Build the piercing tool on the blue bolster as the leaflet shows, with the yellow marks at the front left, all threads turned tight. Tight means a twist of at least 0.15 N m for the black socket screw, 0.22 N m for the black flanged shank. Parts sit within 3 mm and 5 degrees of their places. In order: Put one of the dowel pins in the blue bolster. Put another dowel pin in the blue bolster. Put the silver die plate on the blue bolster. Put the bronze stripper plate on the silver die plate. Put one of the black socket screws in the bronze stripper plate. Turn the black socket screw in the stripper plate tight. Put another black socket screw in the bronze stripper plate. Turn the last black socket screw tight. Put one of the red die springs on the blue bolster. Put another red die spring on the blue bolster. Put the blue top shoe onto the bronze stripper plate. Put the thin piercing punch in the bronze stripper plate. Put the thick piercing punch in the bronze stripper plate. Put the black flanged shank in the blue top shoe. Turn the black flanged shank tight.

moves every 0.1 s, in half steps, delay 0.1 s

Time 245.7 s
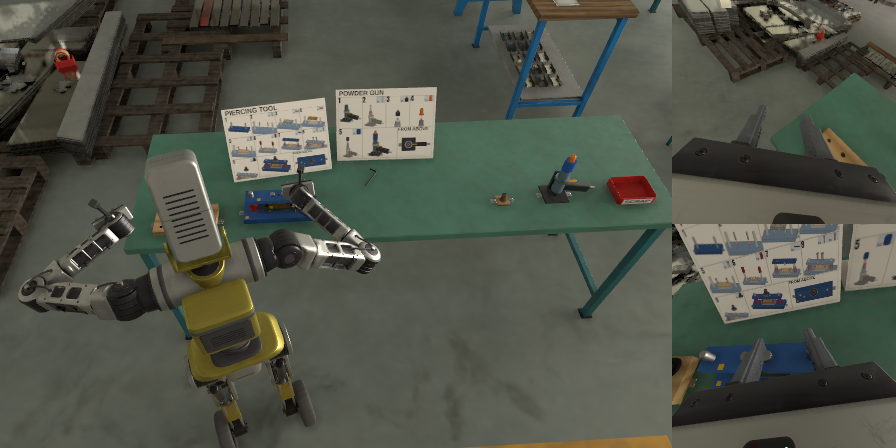C552 R462840562484553583598500519054e521832469 L304823513442553562573500568048e286808424

B517500477
hold
R498498496 L499498494
hold
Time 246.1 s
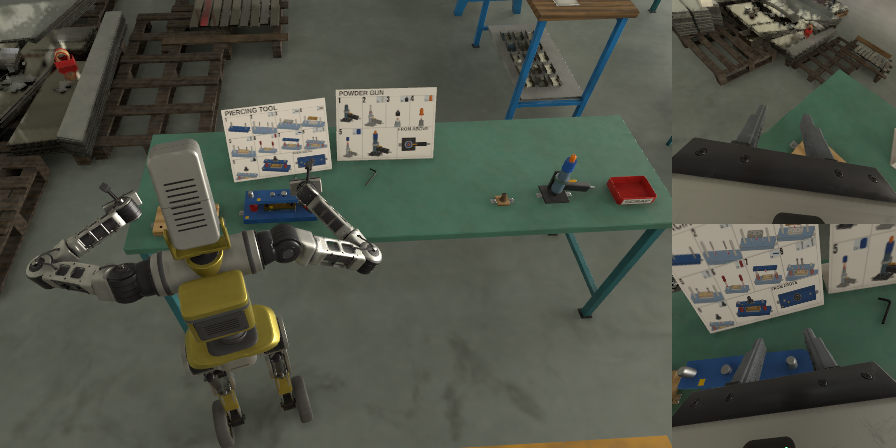C552 R468840565489553584599500514054e522832469 L308823525446553566577500564048e284808443

hold
hold
hold
R498500498
R485500491496498498500
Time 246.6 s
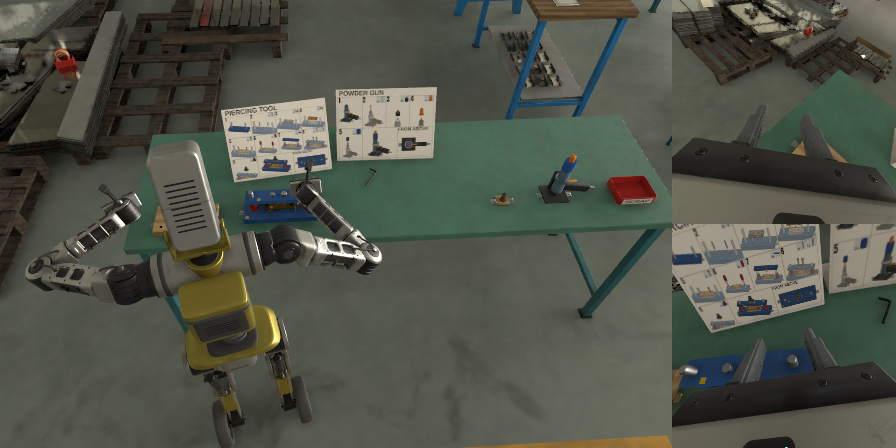C552 R468840564489553584599500514054e522832469 L308823524446553566577500564048e284808442

R468498479492494495500
R445496463487490493500
R426496449481488490500
R417496444477486488500
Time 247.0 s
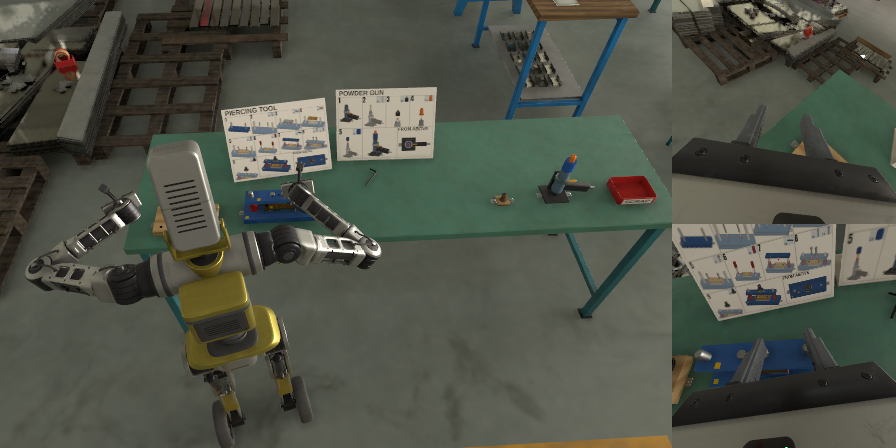C552 R459840558487560579598497519054e522831473 L308823524446553566577500564048e284808442

R413496444477484488500
R409498445475482490500
R404500449475482490500e419510597
R399502458473482487500e416486605
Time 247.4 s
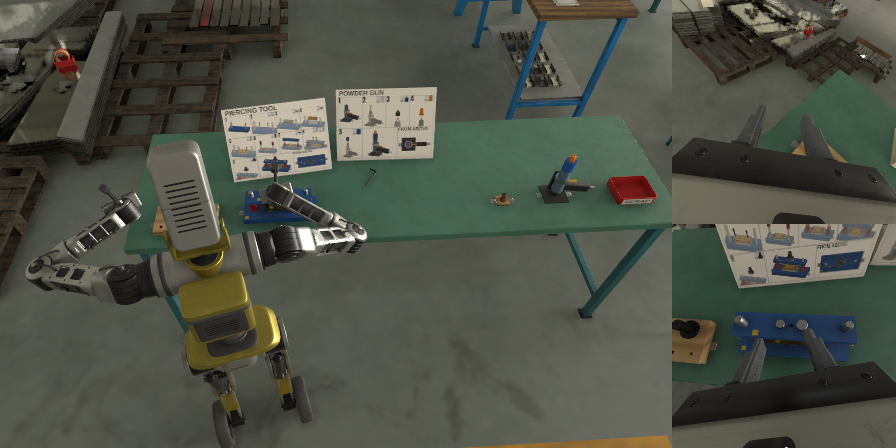C552 R440839546484574565595493532054e511834491 L308823524446553566577500564048e284808442

R399504466473482485500e408472600
R398508476473480485500e407464588
R397512484473480487500e409456576
R398514496473482487500e412450564
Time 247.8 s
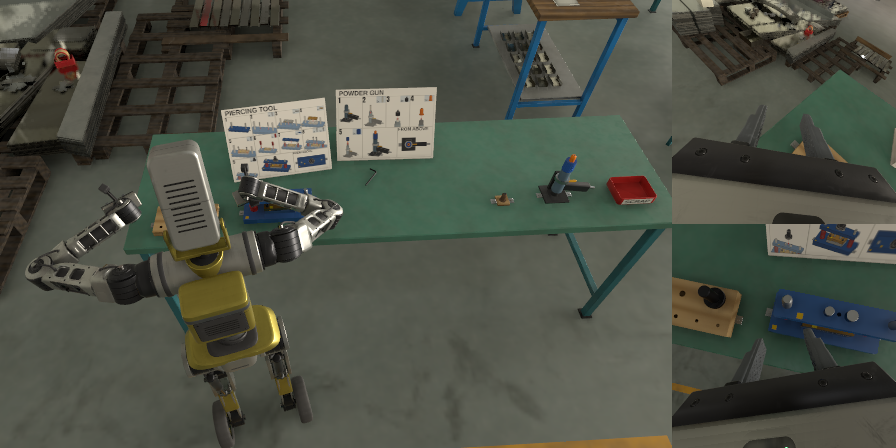C552 R418841540485587547588490546054e492829512 L308823524446553566577500564048e284808442

R399516505473482487500e415444554
R402520515473482487500e417438544
R405524525475482490500e419442533
R406524535477484492500e410458520
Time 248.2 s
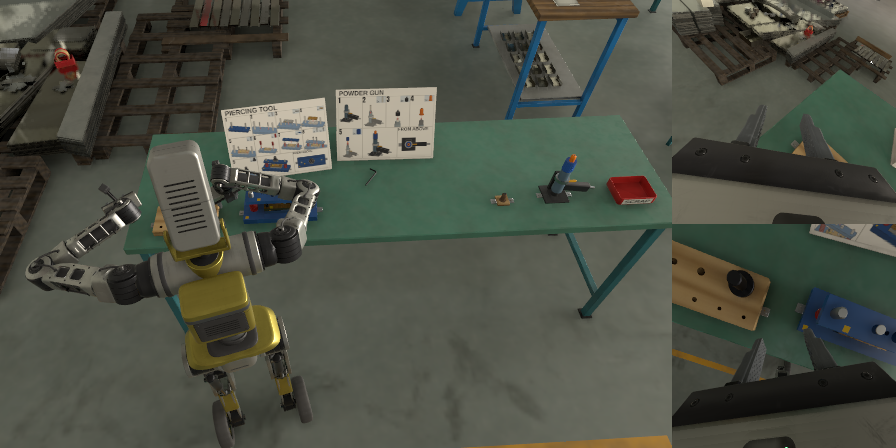C552 R396845542490596527580491559054e472817525 L308822524446553566577500564048e284808442

R410524540477484492500
R414524540479484492500
R422524539481486492500
R435522534484488495500
